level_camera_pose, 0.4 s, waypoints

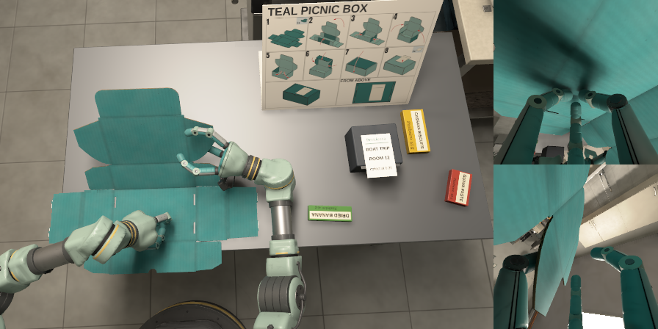R -147 886 283, -94 -13 32, -2 -91 -42, 56, tips 0 -39 147, 30 18 147, -30 17 147. L -228 997 98, 27 94 21, -88 15 45, 13, tips 0 14 145, 11 -8 146, -14 -8 146. Base. Camera 1016, 0 97 25, 100 0 0
R463721321406487532498409458056t500500500i500500500m500500500 L443749274527594521412515545013t500500500i500500500m500500500 B500500500

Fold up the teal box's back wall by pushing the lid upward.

R462718312403491521492427432056t500503500i501500499m499500500 L443752274527594520412516545024t500510504i508500503
